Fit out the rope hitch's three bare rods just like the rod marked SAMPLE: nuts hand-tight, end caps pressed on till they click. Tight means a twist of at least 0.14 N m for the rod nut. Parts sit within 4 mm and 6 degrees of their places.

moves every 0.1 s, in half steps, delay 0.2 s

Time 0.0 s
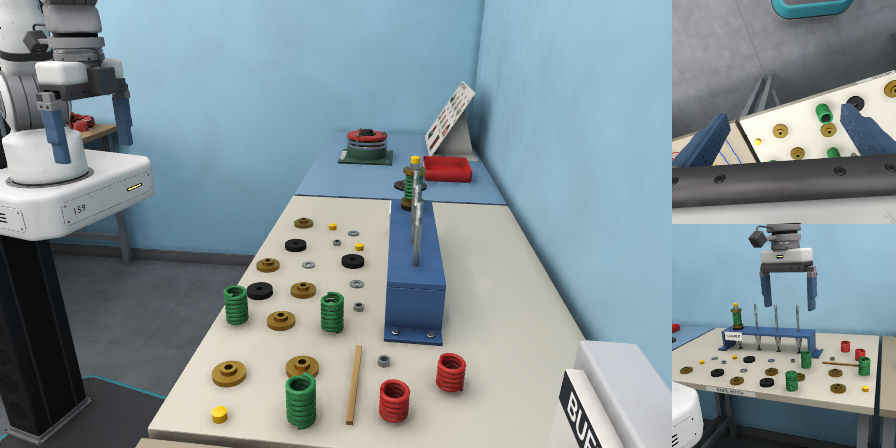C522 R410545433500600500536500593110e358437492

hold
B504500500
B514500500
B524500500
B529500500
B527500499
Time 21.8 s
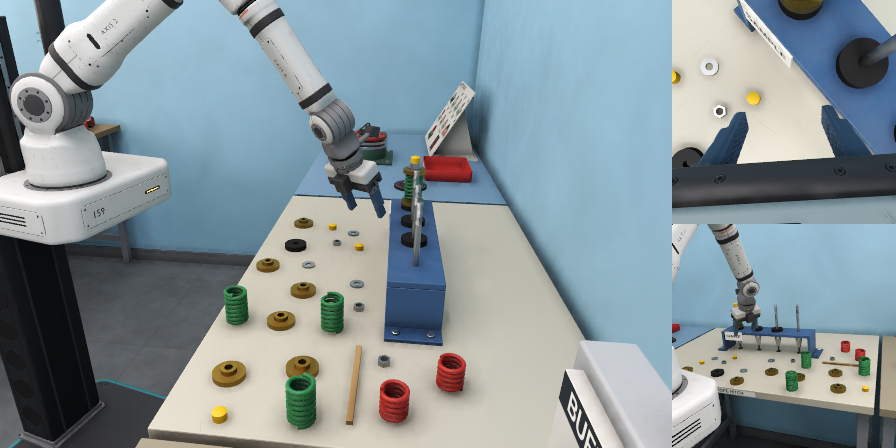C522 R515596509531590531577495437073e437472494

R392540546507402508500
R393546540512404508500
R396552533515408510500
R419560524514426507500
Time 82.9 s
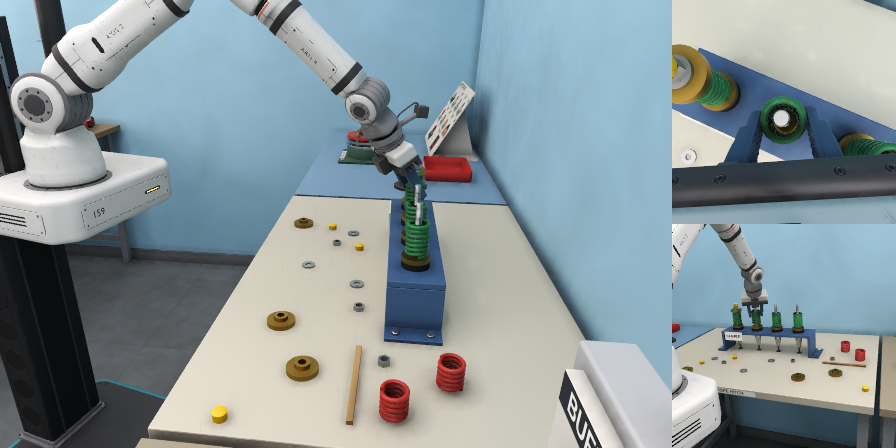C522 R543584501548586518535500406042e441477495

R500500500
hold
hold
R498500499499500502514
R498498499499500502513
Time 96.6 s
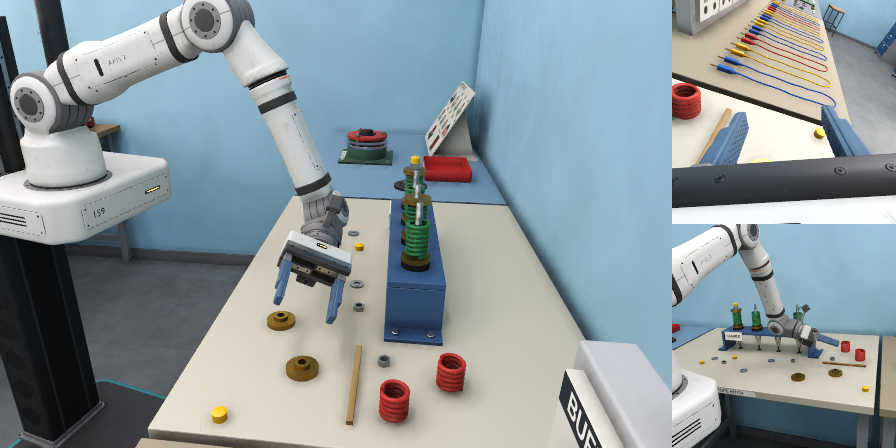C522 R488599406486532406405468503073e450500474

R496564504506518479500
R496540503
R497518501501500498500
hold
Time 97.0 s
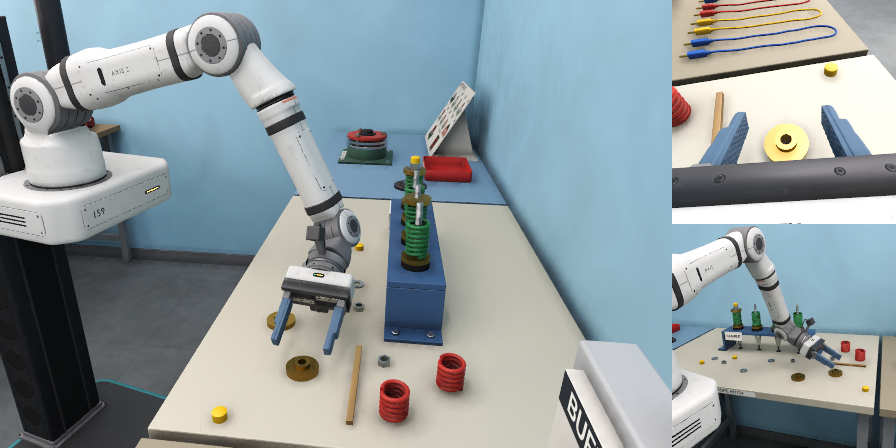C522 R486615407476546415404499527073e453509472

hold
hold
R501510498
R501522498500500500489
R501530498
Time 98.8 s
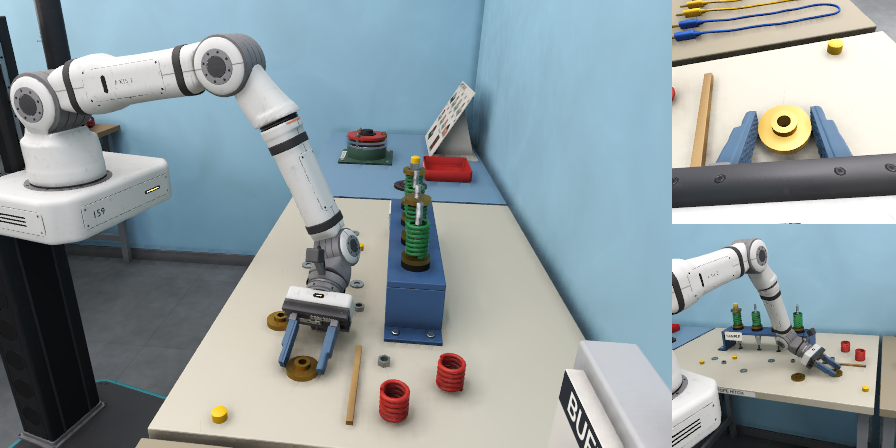C522 R486623407476547415404500527051e454516471

R513426478490472533500
R524418470482456554500
R536422464476446571500
R545428469470442581500
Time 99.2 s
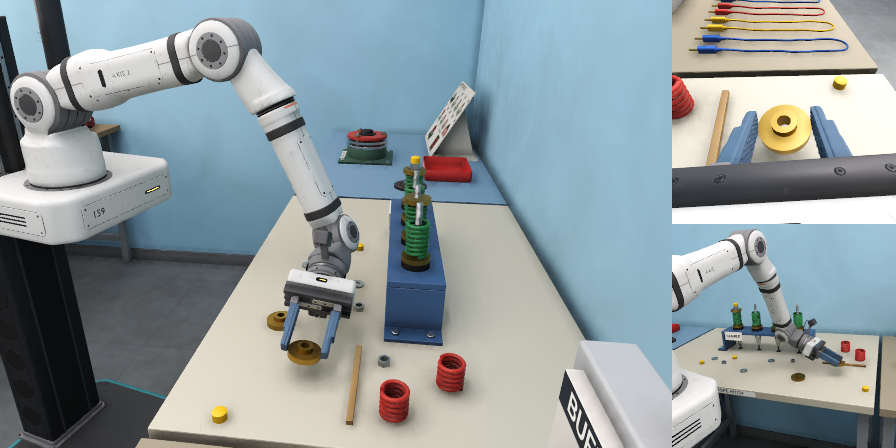C522 R489611404481540410402485514051e453510471

R552430477466444581500
R556432490462448581500
R563432500455450580500
R566436511452452579500
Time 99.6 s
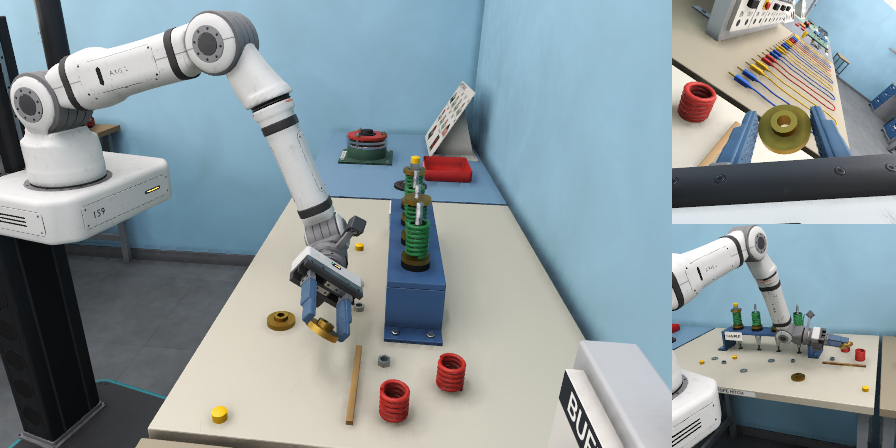C522 R498597398504515401426434487051e452508470

R567438522446456576500
R567440536438460574500
R567442549433460572500
R563448563428462567500
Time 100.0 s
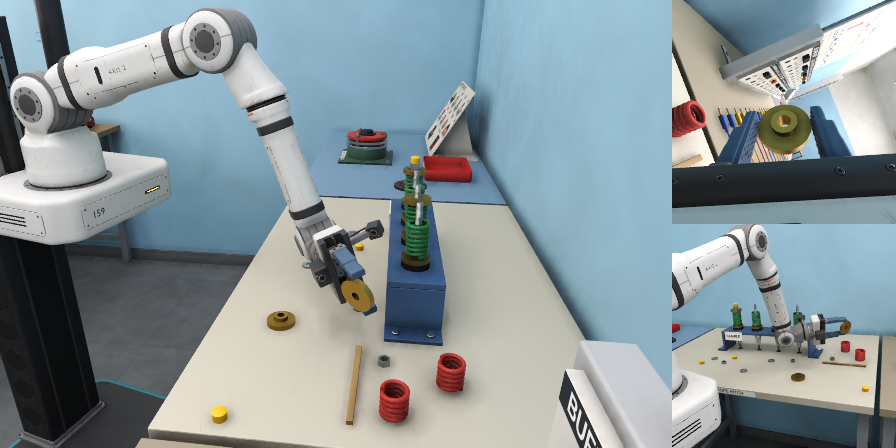C522 R511584401535490407476403501051e451507469

R557450573425466561500
R552456589417468555500
R546458601411468547500
R533464613409468539500
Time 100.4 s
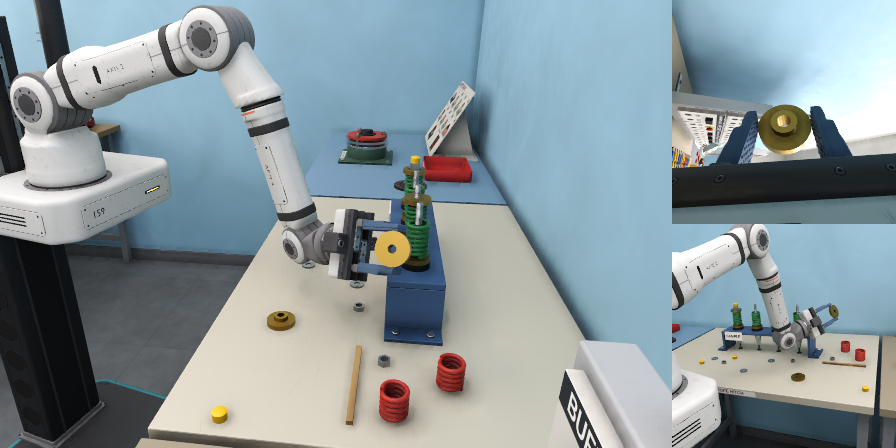C522 R524573414565471430514414549051e451506468

R521468620407470529500
R507474615415474518500
R498480602427478508500
R492486574447484503500
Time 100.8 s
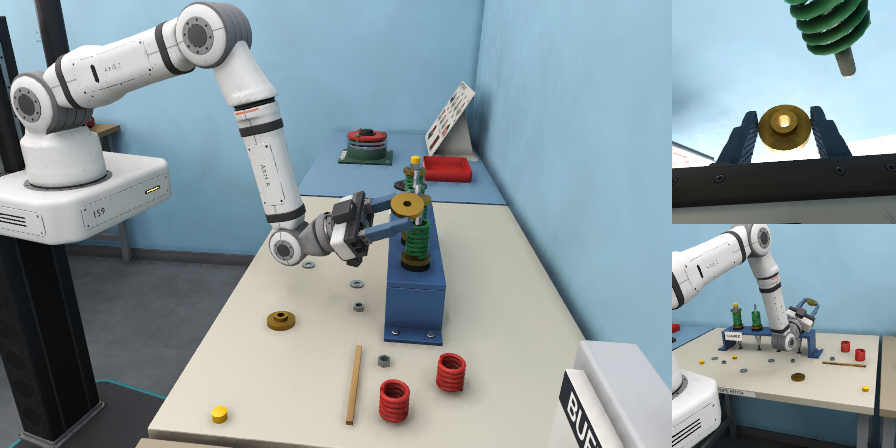C522 R530567438585458470516466593051e450505467

R493492546467490499500
R495496520485494499500
hold
hold
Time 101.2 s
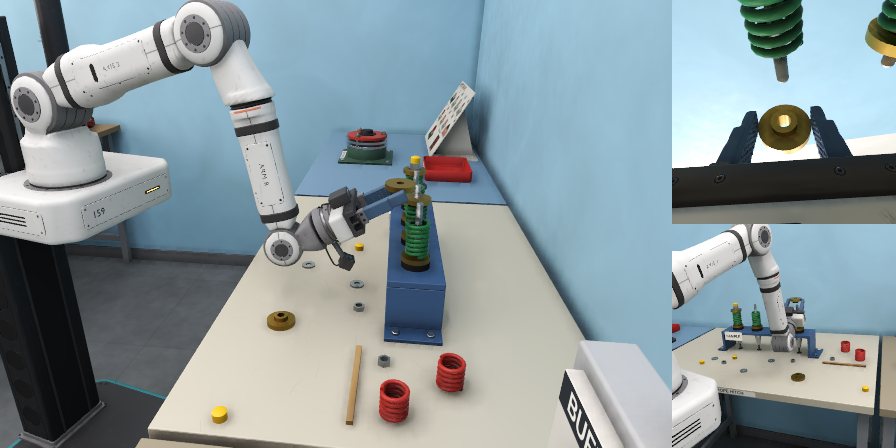C522 R529564451588453494507499600051e449504466

R500498500
R502498501
R512500499
R523502498
R541508498498500499500
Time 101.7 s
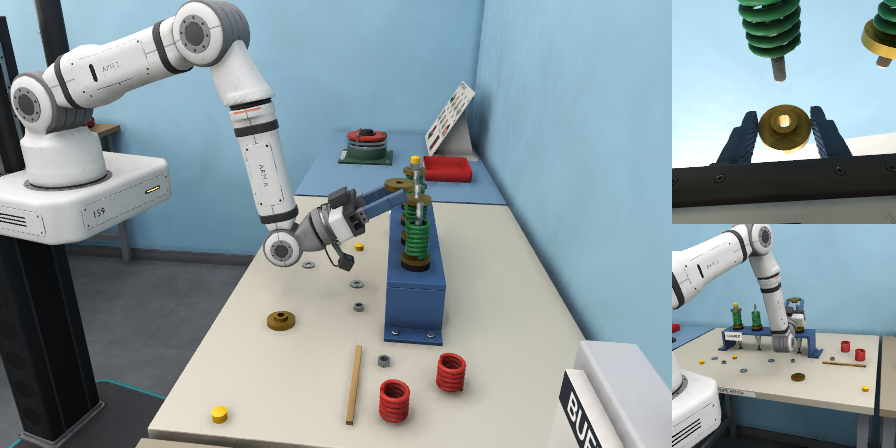C522 R529564452588453495506499600051e449504466

R550512498
R537518498
R514520498
R501518498
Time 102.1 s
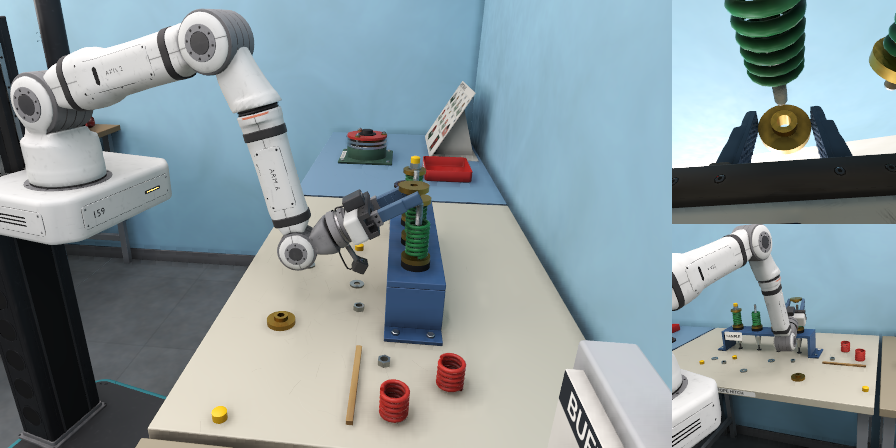C522 R536566451588453495506500600051e451508467

R498512499
R500506500
R500502500
hold
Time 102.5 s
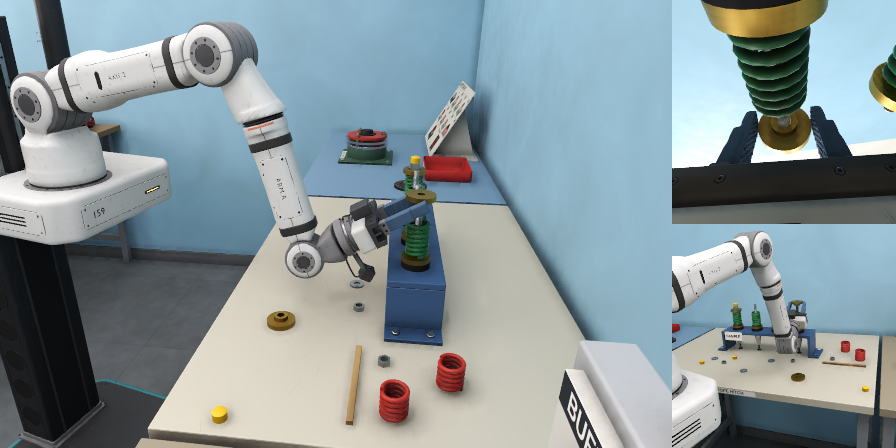C522 R538569451588453495506500600051e452512467

hold
R500512500
R500526500
R500536500
R500534500
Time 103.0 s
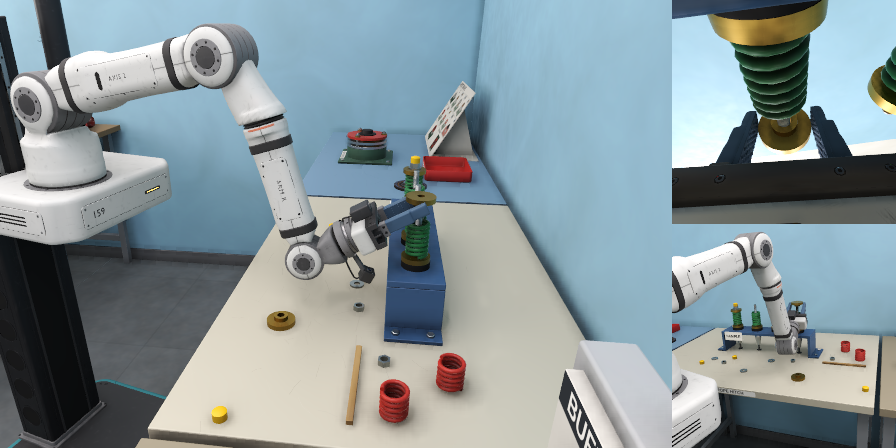C522 R538571451588453495506500600051e452513466

R500530500
R500520500
R500510500
hold
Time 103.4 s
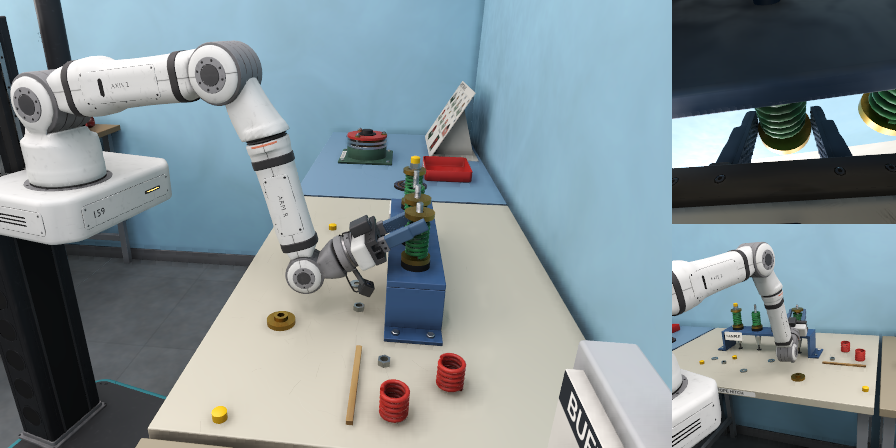C522 R538578451588453495506500600051e453520466

hold
R500500500500500500514
R500500500500500500513
hold
hold
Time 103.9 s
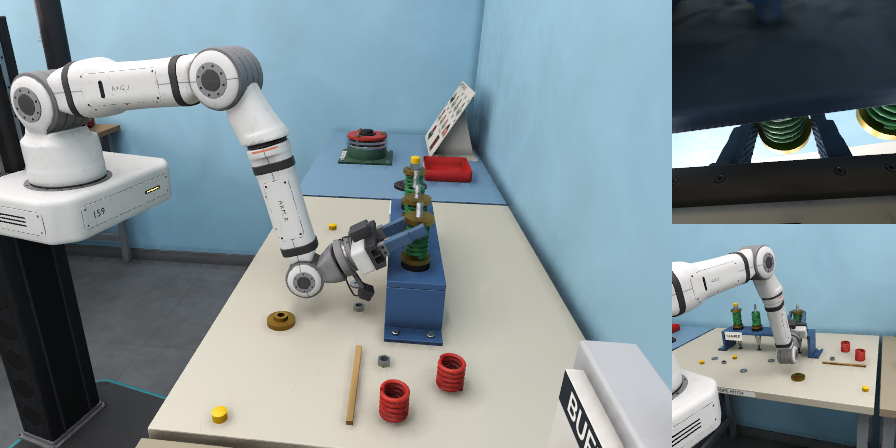C522 R538579451588453495506500600051e453521466

hold
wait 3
R488492501
R477482502
R458464495506502501500
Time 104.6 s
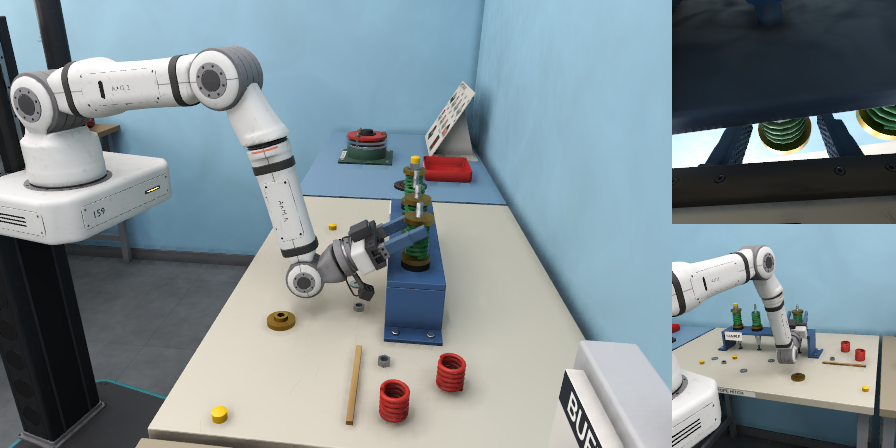C522 R538579451588453495506500600064e453521466

R445452484518506500508
R452452449549514496500
R466462416579524490500
R472478403595530480500
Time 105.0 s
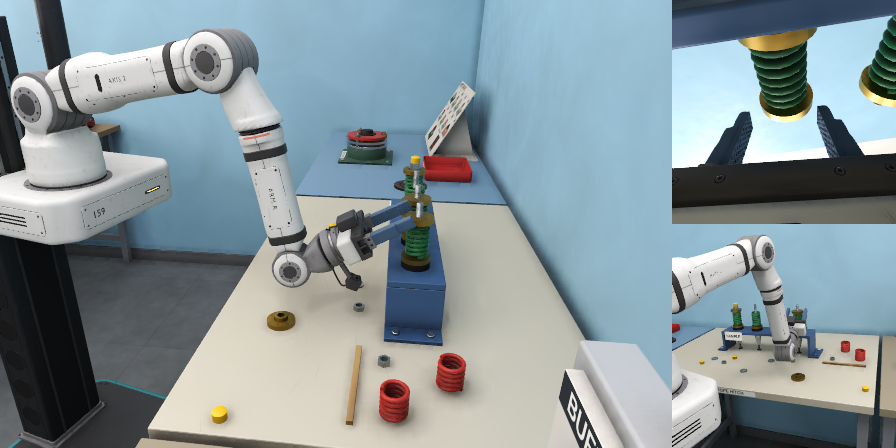C522 R531573450588454491508495600067e451512465

R466490407596532470500
R453500416592532459500
R442508424589534451500
R432518439583536441500
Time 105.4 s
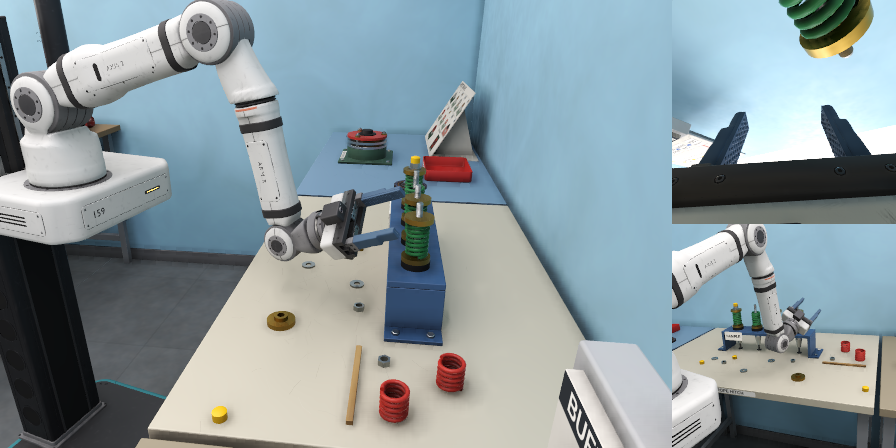C522 R524568432578461450519439577072e450503471

R428526453578540434500
R423536466572542428500
R421542479564542425500
R420552495557546421500
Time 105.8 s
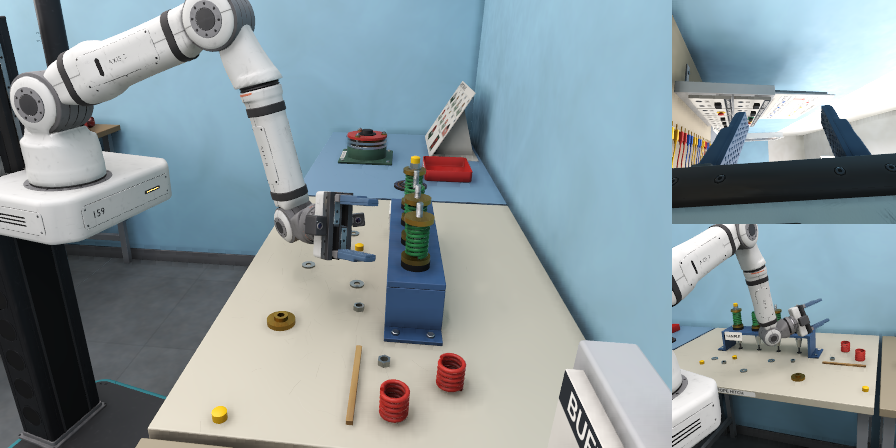C522 R511571419549477416499403526072e450498477

R422558508552548419500
R427564521545552415500
R428568533538556414500
R434572547531560415500
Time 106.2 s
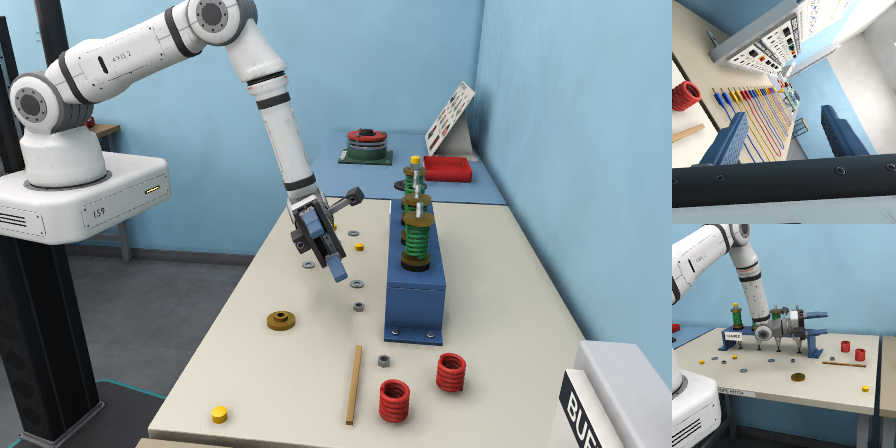C522 R495581417514499401450414494072e451497482

R441574560527562415500
R448576572521566417500
R454578578519566422500
R465582570513556439500
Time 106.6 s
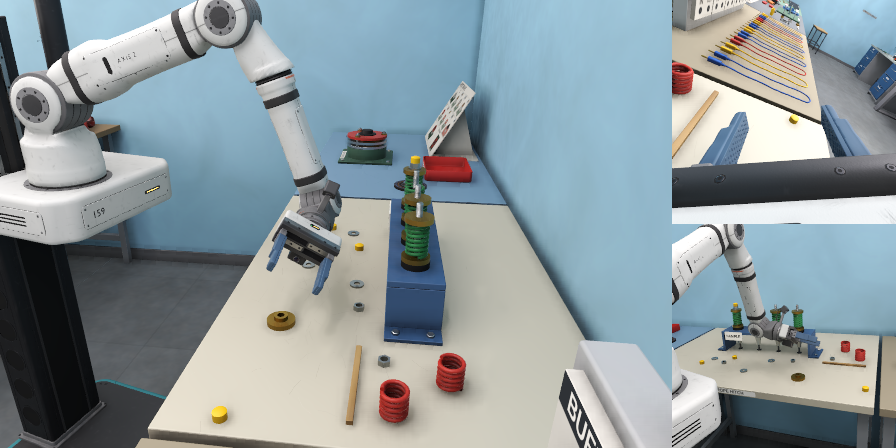C522 R482595426481524405410458507072e452498487

R479582552508542457500
R490566529504524478500
R496542512
R498520504501502498500
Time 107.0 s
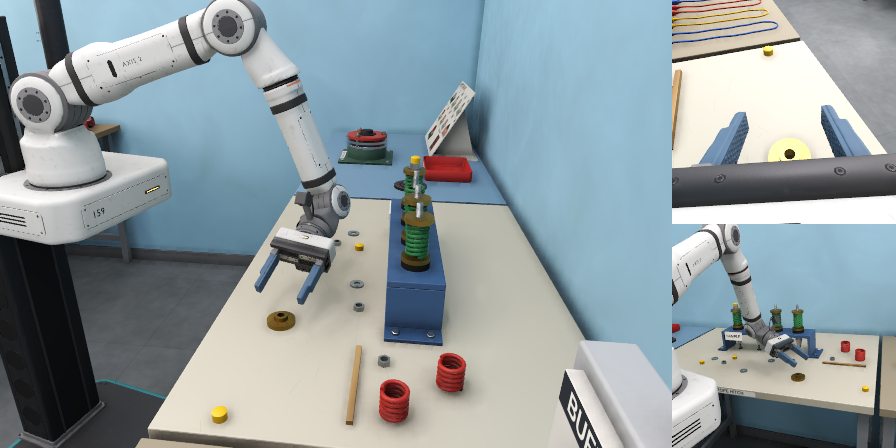C522 R475611439462545419409497541072e454503491

hold
hold
hold
R500512500
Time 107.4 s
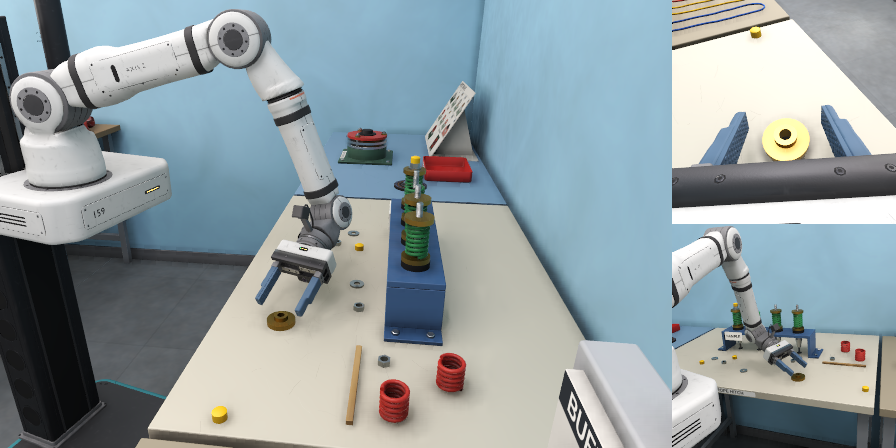C522 R474617440461547421410500545072e456507491

R500524500500500500489
R500532500
R501528498
R500518500
R500506500
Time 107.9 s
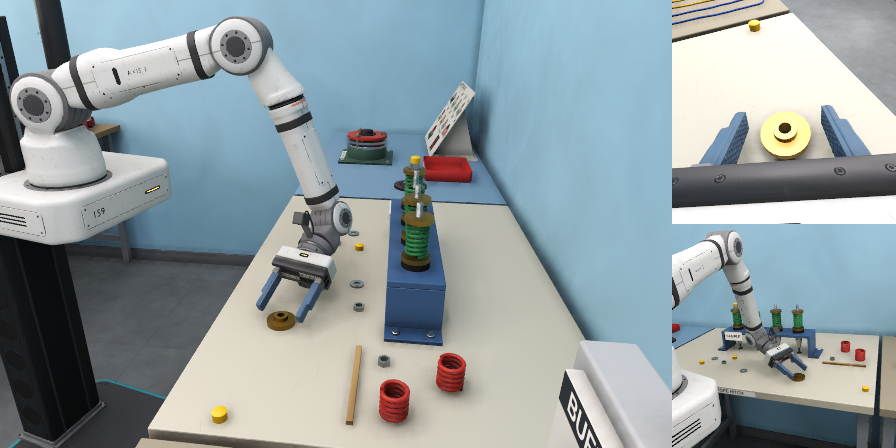C522 R475621440460547421410500545069e457510491

hold
R500500500500500500475
hold
R500500500
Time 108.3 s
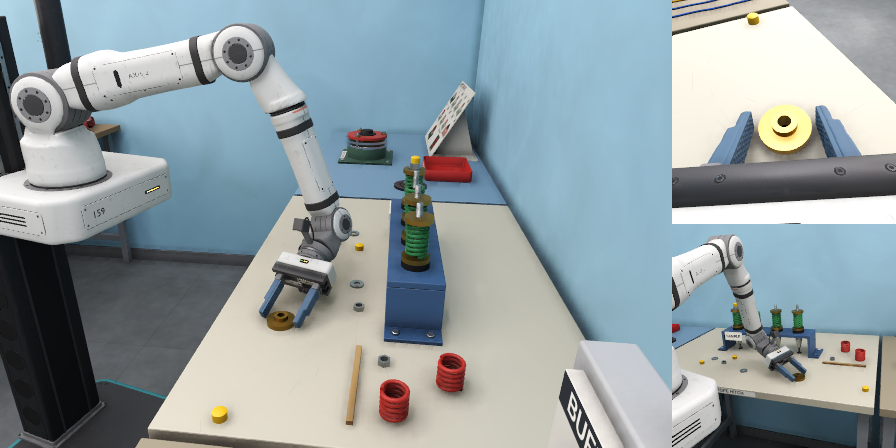C522 R474623440460547421410500545061e457512491

hold
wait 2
R500488500
R501472498499498502500
R505444494501486512500
